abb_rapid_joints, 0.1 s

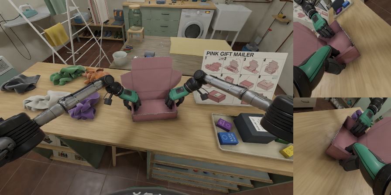R joints 64 32 -81 53 114 -65 -87, 530 -155 20, 0 0 -100, -7 100 0, 4, tips 15 45 121, 20 63 124, 4 64 124, -12 65 121, -28 65 109. L joints 51 28 -61 67 88 -63 -64, 512 78 23, 0 -1 -100, -7 100 -1, 4, tips 15 -40 123, 21 -58 124, 5 -58 123, -12 -59 120, -27 -59 109. Torso joints 364. Base. Head 0 46. Camera 91 0 572, 68 0 -73, 0 -100 0
T_ROB_R: MoveAbsJ [64.5,31.7,-80.9,53.2,114.1,-64.9,-86.6], vmax, fine, tool0;
T_ROB_R: g_MoveTo 3.6;
T_ROB_R: Set_thumb [15.5,44.6,121.1];
T_ROB_R: Set_index [20.1,62.8,123.7];
T_ROB_R: Set_middle [4.5,63.8,123.9];
T_ROB_R: Set_ring [-12.2,64.6,120.9];
T_ROB_R: Set_little [-27.6,65.1,108.9];
T_ROB_L: MoveAbsJ [51.0,28.0,-60.6,67.2,88.2,-63.1,-63.9], vmax, fine, tool0;
T_ROB_L: g_MoveTo 3.7;
T_ROB_L: Set_thumb [15.4,-39.7,122.5];
T_ROB_L: Set_index [20.6,-58.4,124.4];
T_ROB_L: Set_middle [4.6,-58.3,122.8];
T_ROB_L: Set_ring [-12.1,-58.8,119.5];
T_ROB_L: Set_little [-27.2,-58.7,109.4];
Set_torso [364.4];
Set_base [0.0,0.0,0.0];
Set_head [0.0,45.7];

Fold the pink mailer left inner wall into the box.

T_ROB_R: MoveAbsJ [64.5,31.4,-81.0,53.1,114.0,-64.7,-86.5], vmax, fine, tool0;
T_ROB_R: g_MoveTo 0.0;
T_ROB_R: Set_thumb [19.5,70.6,107.0];
T_ROB_R: Set_index [19.8,48.3,118.6];
T_ROB_R: Set_middle [4.8,56.0,121.0];
T_ROB_R: Set_ring [-11.9,61.9,119.9];
T_ROB_R: Set_little [-27.3,63.7,108.5];
T_ROB_L: MoveAbsJ [50.8,27.9,-60.6,67.0,88.2,-62.9,-64.0], vmax, fine, tool0;
T_ROB_L: g_MoveTo 3.9;
T_ROB_L: Set_thumb [15.4,-38.6,122.6];
T_ROB_L: Set_index [19.7,-58.9,124.4];
T_ROB_L: Set_middle [4.6,-59.4,122.9];
T_ROB_L: Set_ring [-12.1,-60.3,119.5];
T_ROB_L: Set_little [-27.6,-58.4,109.3];
Set_base [-0.1,0.0,0.0];
Set_head [0.2,45.7];
